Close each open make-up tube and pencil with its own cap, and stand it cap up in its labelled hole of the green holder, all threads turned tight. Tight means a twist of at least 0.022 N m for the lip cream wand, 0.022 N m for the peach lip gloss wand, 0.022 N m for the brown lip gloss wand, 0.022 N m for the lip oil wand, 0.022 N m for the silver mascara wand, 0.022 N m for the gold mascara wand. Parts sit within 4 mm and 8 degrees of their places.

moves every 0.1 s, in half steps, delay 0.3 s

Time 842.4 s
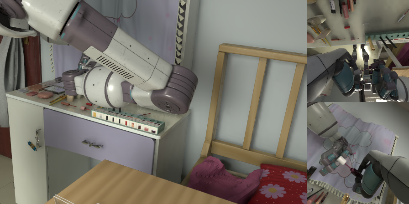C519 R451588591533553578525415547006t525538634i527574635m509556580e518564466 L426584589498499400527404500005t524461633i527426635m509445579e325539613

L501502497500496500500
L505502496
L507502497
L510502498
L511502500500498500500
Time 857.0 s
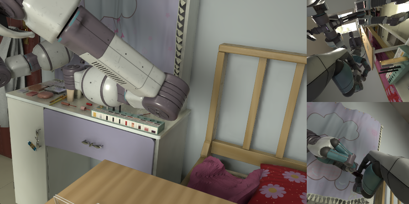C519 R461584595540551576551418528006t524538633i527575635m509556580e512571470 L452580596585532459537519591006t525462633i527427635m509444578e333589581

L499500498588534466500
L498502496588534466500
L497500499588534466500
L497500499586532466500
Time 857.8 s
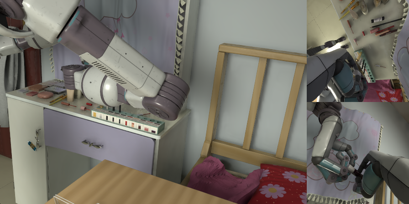C519 R461584595540551576551418528006t525539633i526575636m509556580e512571470 L451581596584540464547412510006t525462633i527427635m509444578e316572595

L500500500538514483500
L500500500533512485500
L500502500531512486500
L498502501529512487500
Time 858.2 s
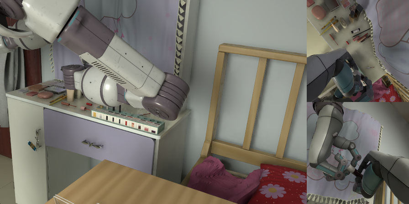C519 R461584595540551576551418528006t525539633i526575636m509556580e512571470 L451581596585541467531411467006t525462633i527427635m509444578e306571595

L500502500529512487500
L500500500529510487500t499492497i502510495
L500500500529510487500
L500502500529510487500
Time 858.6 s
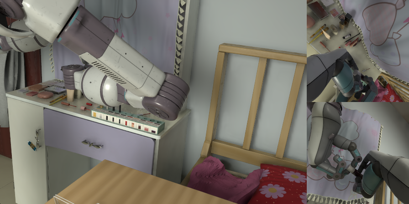C519 R461584595540551576551418528006t525539633i527575636m509556580e512571470 L451582596585541468517420443006t525462633i527427635m509444578e301571593

Ri501495498 L500500500526510489500
Rt500505498i501494498m500500499 L500500500516506491500
Rt500506498
Rt500507497i501493497
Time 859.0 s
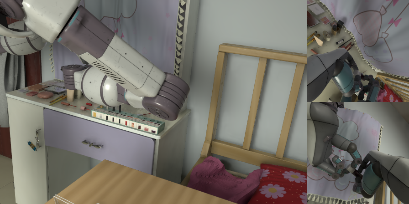C519 R461584595540551576551418528006t525539633i527574635m509556580e512571470 L451582596586540470506432426006t525462633i527427635m509444578e296572591

Rt500508497
Rt501509496i502492496
Rt501505498i501496498
R501502502501500502500t500499500i500499500
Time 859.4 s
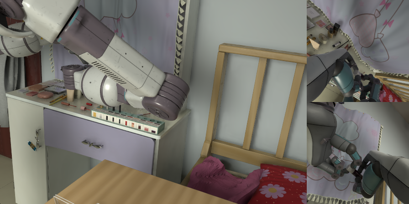C519 R461584595540551576551418528006t525539634i527574635m509556579e512571470 L451582596587539470501437422006t525462633i527427635m509444578e293572590

Ri500501500
R501500502500500500500t500499500i500501500
Rt500499500i500502500
Rt500498500
Rt500495500i499505500m500500501
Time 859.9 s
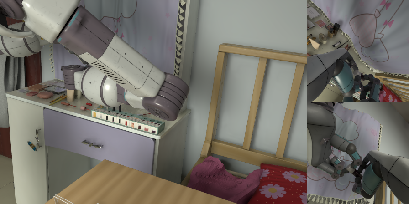C519 R461584595540551576551419527007t525537634i527575635m509556579e512571470 L451582596587539470501437422006t524462633i527427635m509444578e293573590

R500500500t499491500i498510500m500499506
R498498496t500494500i499508500m500498509
R495494489t499498500m500498509
R491488480t500502500m500500507 L500500500495498502500
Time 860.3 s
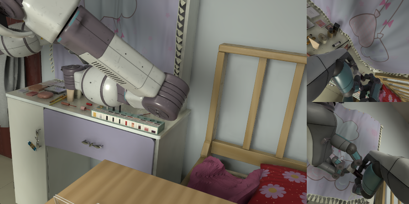C519 R461584595540551576551418528012t525534634i526579635m509556579e512571470 L451582596587539470501438422006t524462633i527427635m509444578e294573590

R490484472m500501505 L500500500487494506500
R505486467500504504500e508494483 L500500500470488511500
R531494467499510513500m500500502e514490472 L500500500451478517500
R563502465497514523500e518486457 L502498499434470523500
